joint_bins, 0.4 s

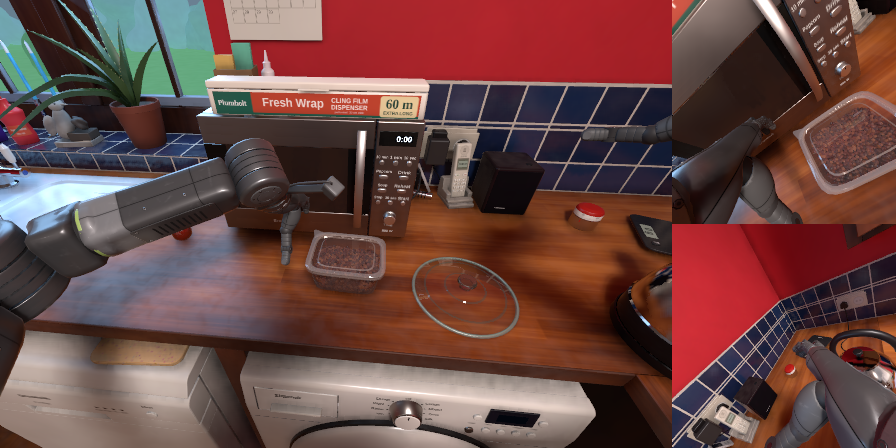R joints 100 74 -63 126 41 -101 141, 477 -403 1258, 90 8 -42, 8 -100 0, 96, tips 15 -36 106, 21 130 107, 4 130 108, -13 131 104, -30 123 86. L joints 91 30 -79 98 58 -82 60, 553 81 1019, 0 1 -100, -99 11 0, 96, tips 15 34 108, 21 -128 109, 4 -128 110, -13 -129 106, -30 -123 85. Torso joints 286. Base. Head 0 34. Camera 103 -1 1391, 80 0 -60, 0 -100 0

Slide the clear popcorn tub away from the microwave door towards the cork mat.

128 128 128 128 128 127 128 255 128 128 128 128 128 128 128 128 128 128 128 128 128 128 128 127 83 122 106 119 124 145 255 128 128 128 128 128 128 128 128 128 128 128 128 128 128 128 128 128 128 128 128 128
